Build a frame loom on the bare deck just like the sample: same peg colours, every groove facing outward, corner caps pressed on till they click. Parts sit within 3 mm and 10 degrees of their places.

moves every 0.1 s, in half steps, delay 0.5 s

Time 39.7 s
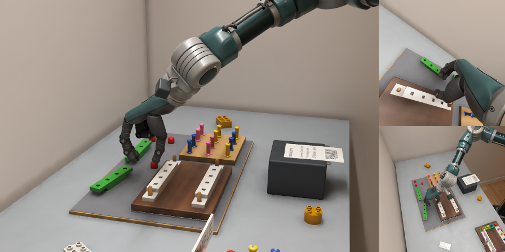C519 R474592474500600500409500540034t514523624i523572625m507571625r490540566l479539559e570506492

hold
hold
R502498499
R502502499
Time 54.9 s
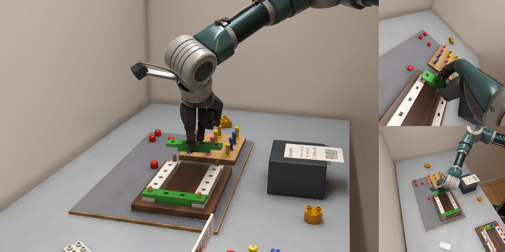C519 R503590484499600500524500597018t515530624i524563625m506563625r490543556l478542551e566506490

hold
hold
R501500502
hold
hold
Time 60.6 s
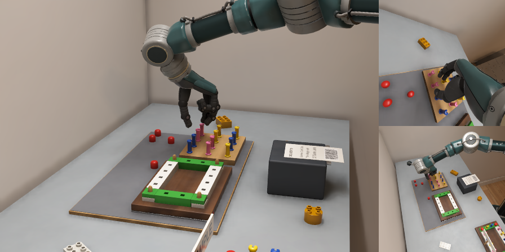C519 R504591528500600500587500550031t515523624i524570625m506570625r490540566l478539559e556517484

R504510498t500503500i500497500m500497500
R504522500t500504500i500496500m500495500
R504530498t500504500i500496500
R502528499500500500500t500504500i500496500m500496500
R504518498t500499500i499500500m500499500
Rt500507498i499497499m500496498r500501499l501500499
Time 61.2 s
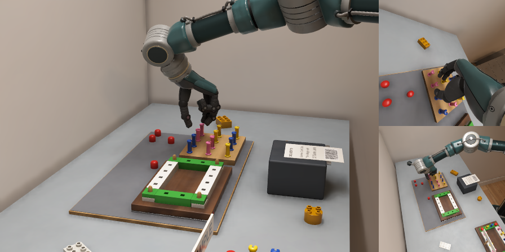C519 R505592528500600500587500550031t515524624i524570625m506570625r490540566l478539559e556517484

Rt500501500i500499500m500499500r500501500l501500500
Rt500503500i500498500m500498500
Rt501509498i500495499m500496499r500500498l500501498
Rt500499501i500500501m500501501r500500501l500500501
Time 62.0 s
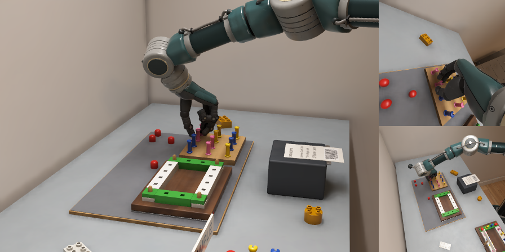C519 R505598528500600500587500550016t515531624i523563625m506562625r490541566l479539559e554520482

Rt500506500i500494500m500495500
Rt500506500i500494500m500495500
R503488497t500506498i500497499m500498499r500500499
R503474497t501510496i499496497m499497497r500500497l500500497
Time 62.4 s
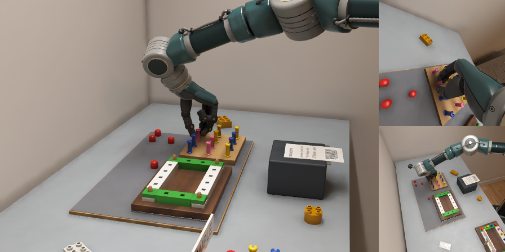C519 R505598528500600500587500550008t515535625i523558626m506557625r490541566l479539560e554520482

R503456497500498500500m499496497l501500497
R501440493500492500500t501511496i499494498m499493497r500500497
R499444481500476500500t500509498m500493498r500500497l501501497
R494468464500454500500
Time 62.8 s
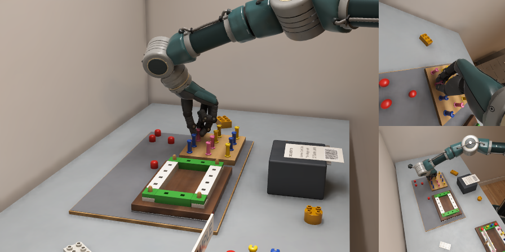C519 R505597528500600500587500550001t515538626i524553626m507554626r490541566l479539560e554520482

R488488444499430503500r500500497l500500498
R483496429499410503500t499509497r500500497l500500498
R480498422499400503500e549462523
R479500418499396503500r500501497l500501498
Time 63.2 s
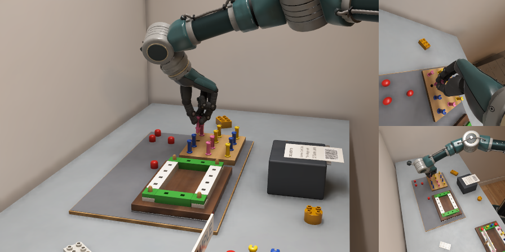C519 R504588527500600500585500553000t516541624i524552625m506554625r490540563l479539557e557516485

R480500420499394503500
R480498420499394503500
R480498420499396503500r499501499l500501499
R480500420502396504500
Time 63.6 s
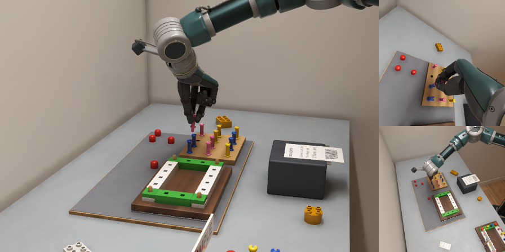C519 R501586516499600500547500589000t516540625i524551625m506554626r490540559l479540553e566506490

R480500420502394504500
R480500420500394504500r500501499e525490507
R480500422500396504500
R480500422500396504500
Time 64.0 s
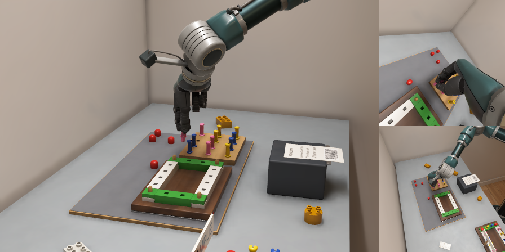C519 R496586499498600499474501597000t516540625i524551625m506554626r490541557l479541552e575499494

R482500432502408504500
R486498452502434504500
R490500465499452503500
R492500471498460501500e473486483
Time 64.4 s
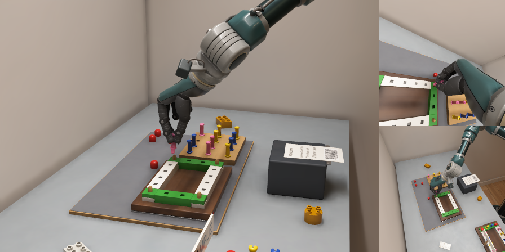C519 R491586481497600498411498545000t516540625i524551625m506554626r490542556l478542551e582494495

R492500471499462503500e490518502
R493500468502460504500
R493500462502452504500
R492498454501444502500
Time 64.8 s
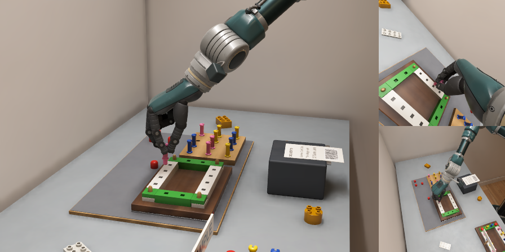C519 R489586471497600498400497498000t516540625i524551625m506554626r490543556l478542551e579491493

R490502456501444502500
R492510466502458504500
R497514477501474502500
hold
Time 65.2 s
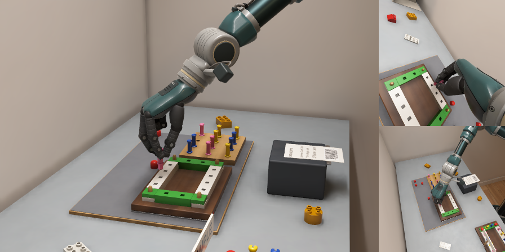C519 R486586465496600497405495471000t516540625i524551625m506554626r490543556l478542551e577492492

R501502497
R503498501501500502500
hold
hold
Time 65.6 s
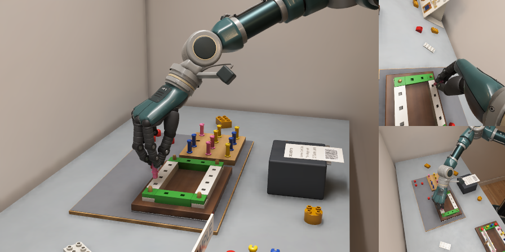C519 R484588457495600496419494441000t516540625i524551625m506554626r490543556l478542551e577507496

hold
hold
R502500499t498509497i499497499m500494497
hold
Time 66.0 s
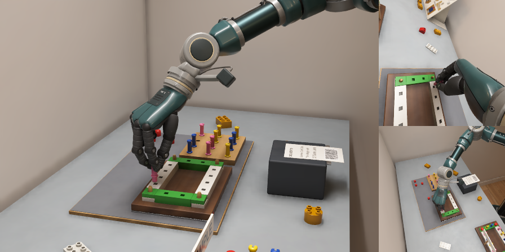C519 R484588457495600496421494439000t516540625i524551625m506554626r490543556l478542551e576508496

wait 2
R502498499502496499500
R502500499505488502500t498506497i499497499m499495497
R502502499510480502500r500500501l500500501
R504502500512474504500r500500502
R502502499512478504500t498507498i499498499
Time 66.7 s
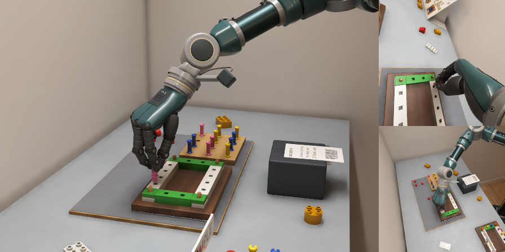C519 R484589457495600496421494439000t516540625i524552625m507554626r490543556l478542551e576508496

R502504499507486501500
R504506498
R502508499l501499501
R502508499
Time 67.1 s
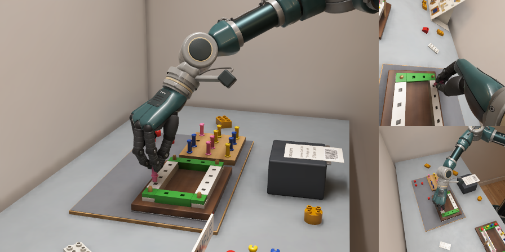C519 R484589457494600499426495433000t515540624i524551625m506553625r490543556l478542551e576509496

R502508499
R504510498
R503510497
R501506497
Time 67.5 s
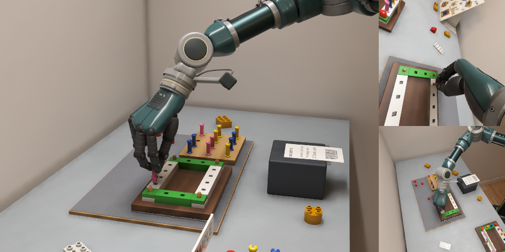C519 R484590458493600504434499425000t515540624i524551625m506553625r490543558l478542552e574510495

hold
R502500499
hold
hold
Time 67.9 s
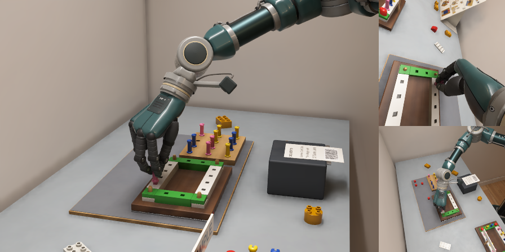C519 R484592458493600504434498425000t515540624i524551625m506554625r490543558l479541553e574511495

Rt499504499i499499500m500497499
Rt500501500i500499500m500499500
Rt500499500i500501500m500501500
Rt500498500i500502500m500502500
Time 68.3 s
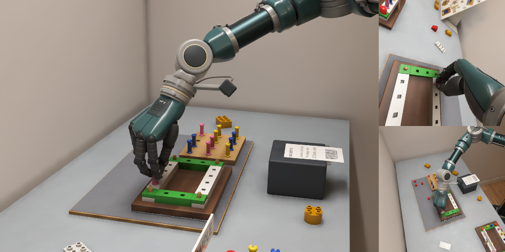C519 R484593458493600504434498425000t515540624i524551625m506554625r490543558l479541553e573511495

Rt500498500i500503500m500502500
Rt500497500i500503500m500503500
Rt500493500i501511501m500508500r500500502l500500502
Ri501513500m500510499r500500503l501498503
Ri500512499m500509499r500498505l501498503
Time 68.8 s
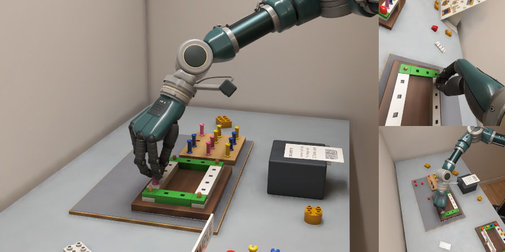C519 R484593458493600504434498425000t515539625i524552625m506554626r490543558l479541553e573511495

Ri499503500m500502500r500498504l501498503
Ri499498500m500498500r500498503l500500502
Rr500500502l500500502
R501494497r500500502
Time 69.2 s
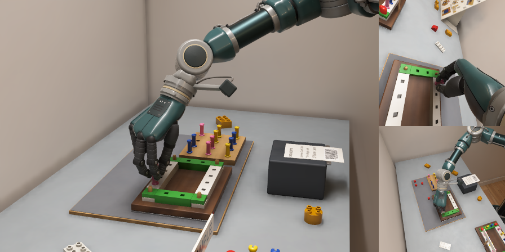C519 R484593458493600504434498425007t515535625i524556625m506559626r490542559l479541553e573511495

R501486497i500499500l500500501
R500474500501502502500l500501501
R502466504501506502500
R507468517498520501500
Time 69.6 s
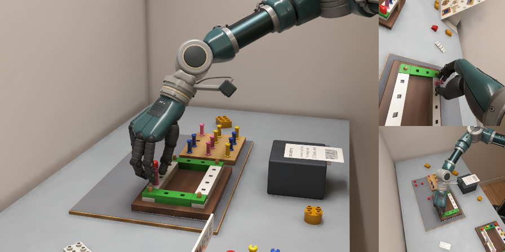C519 R484593458493600504434498425019t515531625i524565625m506565625r490540564l479538557e573511495

R514482538496544500500
R517494547496556500500
R515498541496550502500
R511498532496542502500
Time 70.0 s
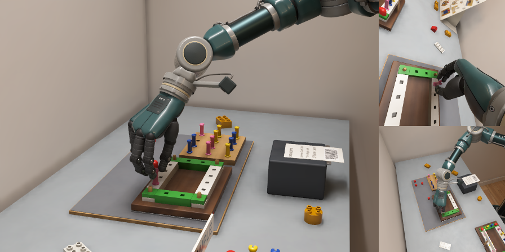C519 R484591458493600504434498425018t515531625i524563625m506564625r490540566l479539559e574511495

R510500530498538501500
R510500530498536501500
R510500528498536501500e481450475
R512500528498538501500e488464481
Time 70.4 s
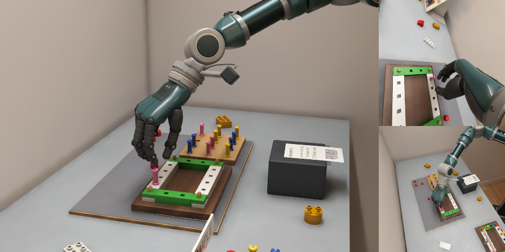C519 R486587464494600504417497444018t515531625i524563625m506564625r490540566l479539559e579504496

R512498528498538501500
R512498528496538502500
R511498532496540502500
R512498534498540501500
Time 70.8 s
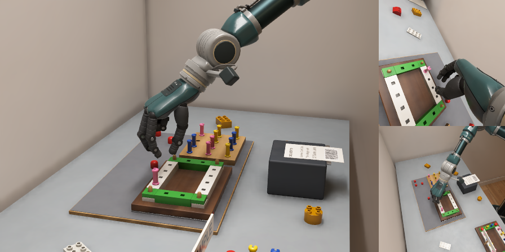C519 R488587471494600504405495469018t515531625i524563625m506564625r490540566l479539559e579493494

R511498537498544501500
R518498553497566499500e510516509
R523500577496590500500e502514506
R527498591496604502500e495518504
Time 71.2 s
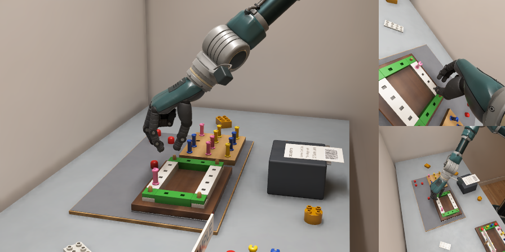C519 R490587477495600503400495495018t515531625i524563625m506564625r490540566l479539559e581490493

R528500592496608502500e483522501
R527500591496608500500
R527500591495608498500
R527498591497608497500
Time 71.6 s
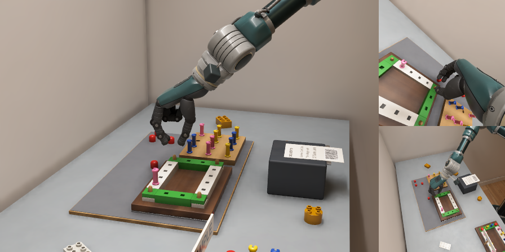C519 R492587486496600502405495529018t515531625i524563625m506564625r490540566l479539559e585494496

R529500590497608497500
R529500590498608496500
R527500586498604496500
R524502574499592498500
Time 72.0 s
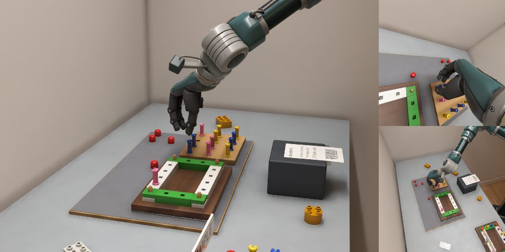C519 R498587505496600501450497586018t515531625i524563625m506564625r490540566l479539559e584497497

R520506559499574498500
R513516536499546498500
R506524515500522500500
R503518503
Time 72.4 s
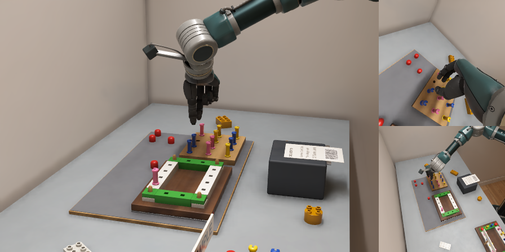C519 R504587527499600501532500595018t515531625i524563625m506564625r490540566l479539559e571505493

hold
hold
hold
hold
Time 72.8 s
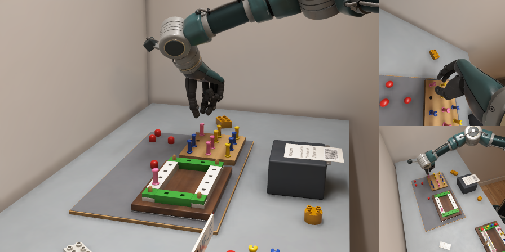C519 R507589537500600500569500572018t515531625i524563625m506564625r490540566l479539559e564512489

hold
R503500497
hold
hold
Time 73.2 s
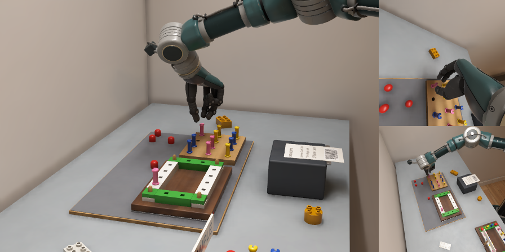C519 R507591538500600500571500570018t515531625i524563625m506564625r490540566l479539559e562513488

R503498497
hold
R503500497
R503510497
R504522498
R502530499
R502528499
R503516497
